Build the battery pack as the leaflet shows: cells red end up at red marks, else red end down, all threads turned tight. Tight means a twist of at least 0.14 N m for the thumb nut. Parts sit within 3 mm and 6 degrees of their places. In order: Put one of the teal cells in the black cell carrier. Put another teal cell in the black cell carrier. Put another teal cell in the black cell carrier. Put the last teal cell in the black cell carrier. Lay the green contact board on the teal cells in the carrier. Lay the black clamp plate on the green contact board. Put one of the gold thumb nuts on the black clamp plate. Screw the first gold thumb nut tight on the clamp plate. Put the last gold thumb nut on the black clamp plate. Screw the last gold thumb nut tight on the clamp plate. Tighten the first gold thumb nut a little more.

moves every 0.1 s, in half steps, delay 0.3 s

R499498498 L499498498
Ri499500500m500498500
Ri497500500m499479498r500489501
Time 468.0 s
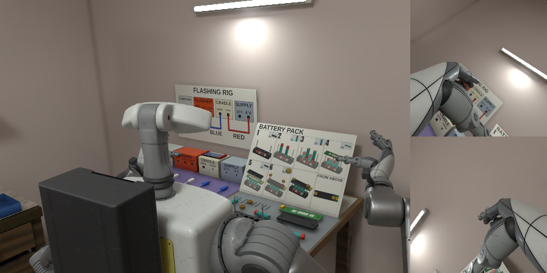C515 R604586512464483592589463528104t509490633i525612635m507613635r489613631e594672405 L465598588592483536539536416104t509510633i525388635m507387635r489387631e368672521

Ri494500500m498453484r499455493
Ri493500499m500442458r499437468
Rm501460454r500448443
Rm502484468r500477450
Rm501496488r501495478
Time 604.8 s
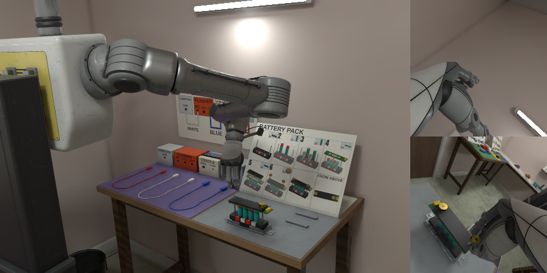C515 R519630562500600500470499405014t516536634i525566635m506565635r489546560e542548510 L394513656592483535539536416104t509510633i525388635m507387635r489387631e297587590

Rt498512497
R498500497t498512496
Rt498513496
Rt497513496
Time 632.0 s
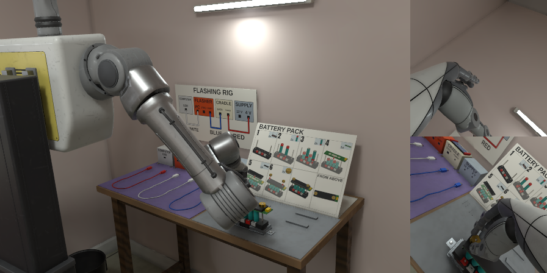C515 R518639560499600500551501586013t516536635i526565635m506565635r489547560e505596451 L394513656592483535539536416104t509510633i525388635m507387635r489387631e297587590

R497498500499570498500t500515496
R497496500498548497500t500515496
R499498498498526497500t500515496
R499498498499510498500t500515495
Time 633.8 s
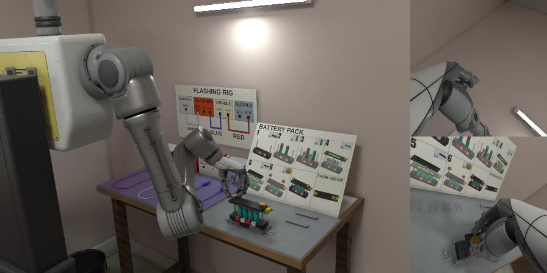C515 R518638561501600500598499520021t515532635i526569635m506569635r489547561e480613472 L394513657592483535539536415104t509510633i525388635m507387635r489387631e297587590

R502498496500384503500r500498504e634390422
R500498497502386503500r500499503
R499498498502386503500
R500498497501386504500
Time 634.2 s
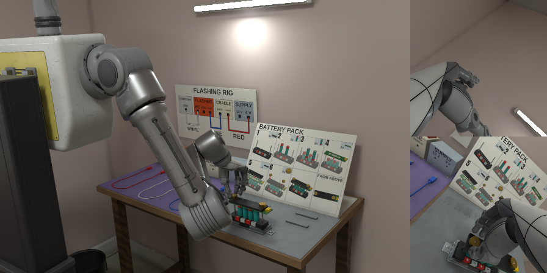C515 R518637561501600499565500576028t515529635i526572636m506573635r489545568e499601455 L394513656592483535539536416104t509510633i525388635m507387635r489387631e297587590

R505496496501390504500
R508494497499394506500e600366575
R508494497498398504500e566412586
R502494499498396504500
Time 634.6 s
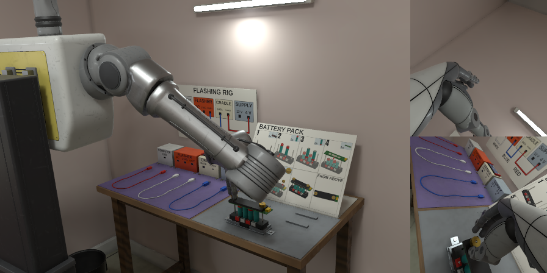C515 R518638561502600499486501599028t515529635i526572636m506573635r489544571e527573450 L394513656592483535539536416104t509510633i525388635m507387635r489387631e297587590

R497492500499390506500
R496494501499384506500
R497494502498384504500
R497496502496384501500
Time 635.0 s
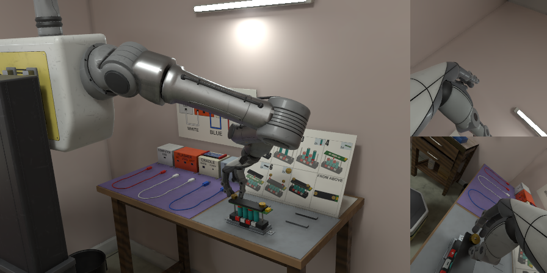C515 R519638560503600500422502563028t515529635i526572636m506573635r489544571e542553466 L394513656592483535539536416104t509510633i525388635m507387635r489387631e297587590

R497496502497384500500
R497496502497384500500e489502603
R497496500496386498500
R499498498496392498500
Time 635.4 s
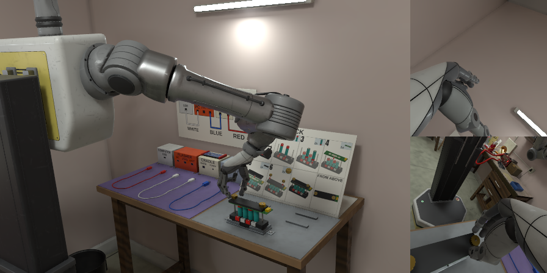C515 R519638561500600501401500484028t515529635i526572636m506573635r489544571e543555487 L394513656592483535539536416104t509510633i525388635m507387635r489387631e297587590

R499498498498404497500e488494561
R497498500498424497500e495478554
R498500501499446498500e498476544
R500504500499466498500
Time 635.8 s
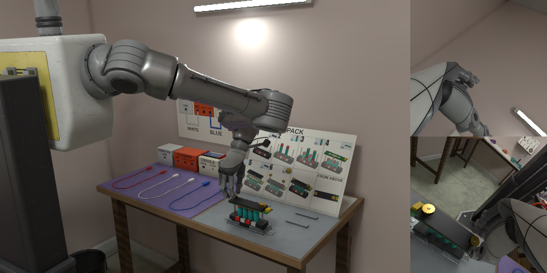C515 R518637561499600501444501417028t515529635i526572636m506573635r489544571e541555504 L394513656592483535539536416104t509510633i525388635m507387635r489387631e297587590

R500504497499484498500
R500504497500494500500
R500502497500498500500
hold
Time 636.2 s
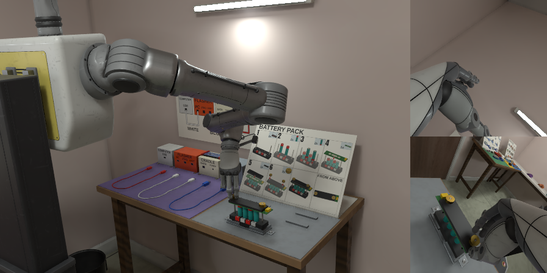C515 R518638561500600500483501401028t515529635i526572636m506573635r489544571e541552512 L394513656592483535539536416104t509510633i525388635m507387635r489387631e297587589

R499498498
hold
Rt501504500i499496500m500497500
Rt501506500i499494500m500495500
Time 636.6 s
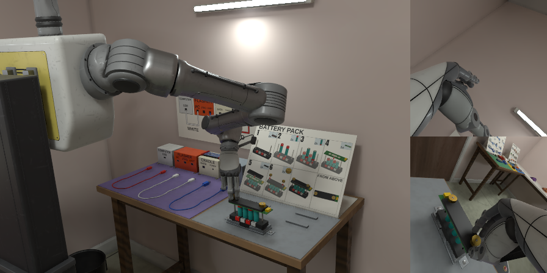C515 R518639561500600500486500401028t515529635i526572636m506573635r489544571e540552512 L394513656592483535539536416104t509510633i525388635m507387635r489387631e297587590

R499498498500502500500t501506500
Rt501505500i500494500m500495500
R499500498500502500500t501505500i500499500m500495500
R499500498500504500500t500500499m500495500
R499500498500510500500t501506498i500496499m500499499
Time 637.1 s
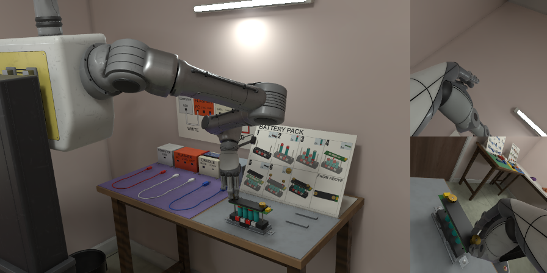C515 R518638561500600500485500401018t516534635i525567636m506568635r489544571e540552512 L394513656592483535539536416104t509510633i525388635m507387635r489387631e297587590

R500500500500516500500t501510497i499493498m500497498r500500497
R500498500501528502500t501512497i499492498
R500498497501546502500t501511497m500496498r500500497
R500500497500570500500t501510497m500495498r500500497
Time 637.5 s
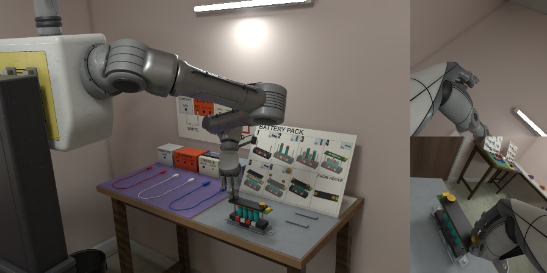C515 R518639561500600500482500402016t516534634i526566636m506566636r489544571e540552512 L394513656592483535539536416104t509510633i525388635m507387635r489387631e297587590

R500498497502594499500t501510497r500500497
R500498497502608499500t501512496i498492497r500500497e515496437
R500500497503614500500t501513496i498491497m500495498r500501497
R500500497503614500500t501515496r500501497
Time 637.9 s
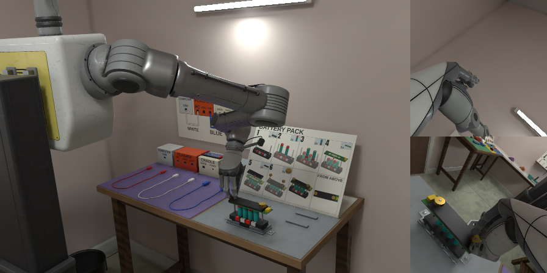C515 R518639561500600500450500413014t516536634i526566636m506566635r489544567e541553508 L394513656592483535539536415104t509510633i525388635m507387635r489387631e297587590

R500498497503614500500t501514496i498491497r500501497
R500498497503616500500t501515496r500501497e505490399
R500500497503616500500t501514495
R500500497504614499500t501514495r500501499
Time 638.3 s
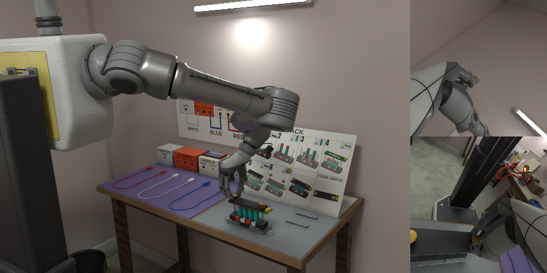C515 R518639561501600499403501476013t516536634i526565636m507565635r489545563e544553492 L394513656592483535539536415104t509510633i525388635m507387635r489387631e297587590

R498500497504608499500t501514496e486502406
R493500498506604501500t501514496e458556399
R493500498504602499500t501514496e429604396
R494500499504604499500t501515495
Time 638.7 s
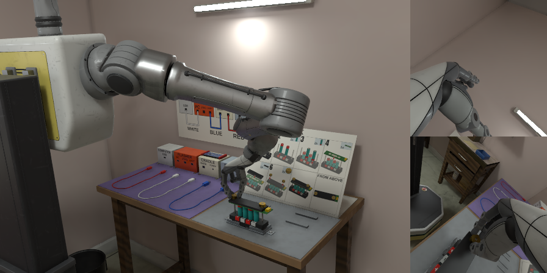C515 R519639561501600498417502556013t516536634i526566636m507565635r489546561e544550472 L394513656592483535539536416104t509510633i525388635m507387635r489387631e297587589

R496500501505610496500t502515495
R496498501504614495500t502515495
R497498500502616496500t502515495
R496498501502616496500t502515496
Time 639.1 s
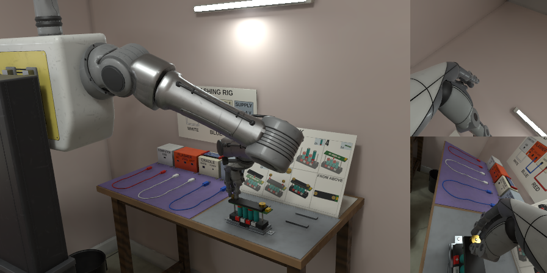C515 R519639561499600498477502597013t516535634i526565635m507564635r489546560e532566453 L394513656592483535539537416104t509510633i525388635m507387635r489387631e297587589

R496498501501616494500t502515495
R496498501499614496500t501515495
R496498501498602497500t502515495
R496498501498586497500t501515495e425546594
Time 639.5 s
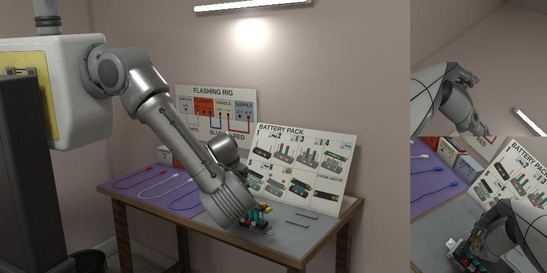C515 R519639561498600500557501582013t516535634i526565635m506564635r489546560e504596451 L394513656592483535539536416104t509510633i525388635m507387635r489387631e297587590

R497498500498562497500t501515496
R497498500498542497500t501514496
R497496500499522498500t501514496
Rt501514496
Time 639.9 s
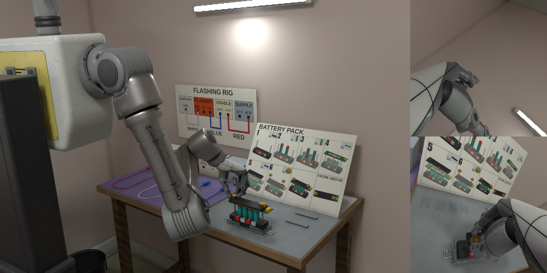C515 R518639561499600501597501523013t516536634i526565636m506565635r489546560e482612470 L394513657592483535539536415104t509510633i525388635m507387635r489387631e297587590

R499498498t501514496
Rt501514496
Rt501511497i499493498m500496498
R500498500t500504499i500498499m500499499
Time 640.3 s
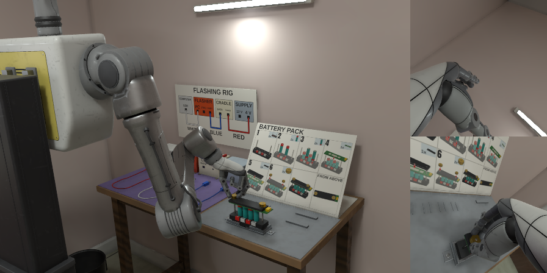C515 R518639561500600500600500503013t516536634i526565636m506565635r489546560e478614476 L394513656592483535539536416104t509510633i525388635m507387635r489387631e297587590

R500498500500498500500t500499500i500501500m500501500
R500498500500496500500
R499496498500492500500t500499500
R500496497500486500500t500499500i500501500m500501500
R500494497500478500500t500497500i500503500m500503500
R500494497500460500500t499495500i500506500m500506500r500499503
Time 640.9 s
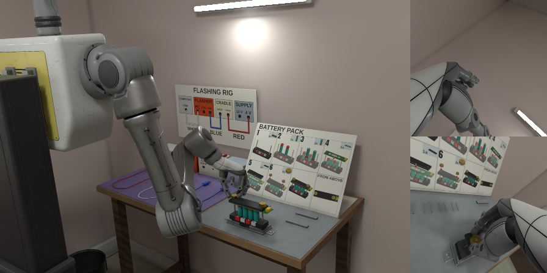C515 R518639561500600500600500505017t516535634i526567636m506567635r489546560e478613476 L394513656592483535539536416104t509510633i525388635m507387635r489387631e297587590

R500494497500440500500i499504500m500504500r500499506e557472436
R502496496501416502500r500499506
R502498496501396502500r500499506
R502498496501386502500r500499505e623406410
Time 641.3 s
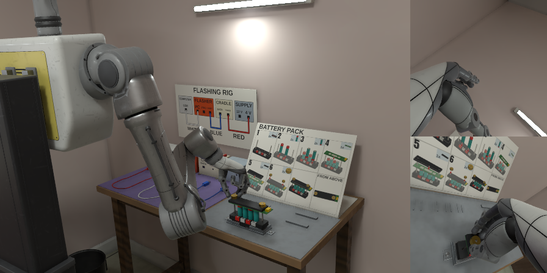C515 R518638561500600499597500523023t515532634i526570636m506571635r489546561e482612471 L393513657592483535539536415104t509510633i525388635m507387635r489387631e297587590

R500498497501384502500
R500498497501384504500r500499502
R500498497501386504500
R502496496501388504500
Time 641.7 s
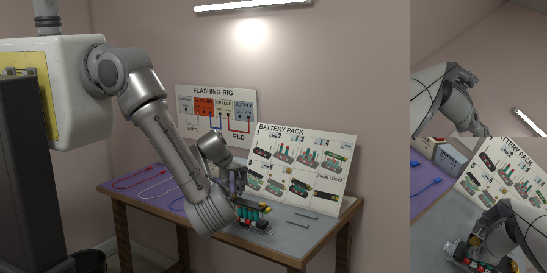C515 R518638561501600499560500580027t515529634i525572636m506573635r489544569e502598453 L394513656592483535539536416104t509510633i525388635m507387635r489387631e297587590

R505496496501392504500
R508494497501396504500e588376582
R506494498501398504500e555424589
R502494499498394504500
